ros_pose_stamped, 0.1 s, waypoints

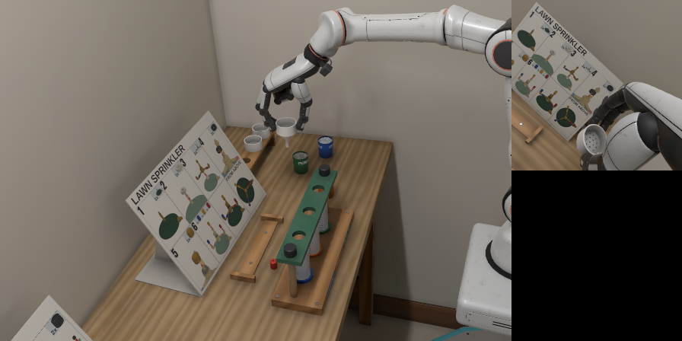R 681 -82 253, 2 -1 -100, 98 19 2, 48, tips 22 31 177, 34 101 178, 9 101 178, -14 60 80, -31 59 73. Base. Camera 147 1163 1046, 38 -73 -57, -91 -40 -9
pose: {position: {x: 0.6809, y: -0.0821, z: 0.2533}, orientation: {x: 0.636, y: 0.772, z: 0.004, w: 0.009}}
gripper: {position: 0.0484}
thumb: {thumb_x: 0.0216, thumb_y: 0.0313, thumb_z: 0.1766}
index: {index_x: 0.0336, index_y: 0.1009, index_z: 0.1780}
middle: {middle_x: 0.0085, middle_y: 0.1010, middle_z: 0.1776}
ring: {ring_x: -0.0141, ring_y: 0.0601, ring_z: 0.0801}
little: {little_x: -0.0309, little_y: 0.0590, little_z: 0.0728}
base: {forward: 0.0000, left: 0.0000, turn_left: 0.000}

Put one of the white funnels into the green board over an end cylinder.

pose: {position: {x: 0.6201, y: -0.0286, z: 0.2528}, orientation: {x: 0.635, y: 0.772, z: 0.001, w: 0.002}}
gripper: {position: 0.0342}
thumb: {thumb_x: 0.0224, thumb_y: 0.0455, thumb_z: 0.1739}
index: {index_x: 0.0326, index_y: 0.0922, index_z: 0.1762}
middle: {middle_x: 0.0082, middle_y: 0.0936, middle_z: 0.1757}
ring: {ring_x: -0.0143, ring_y: 0.0605, ring_z: 0.0799}
little: {little_x: -0.0303, little_y: 0.0589, little_z: 0.0728}
base: {forward: 0.0001, left: 0.0001, turn_left: 0.000}
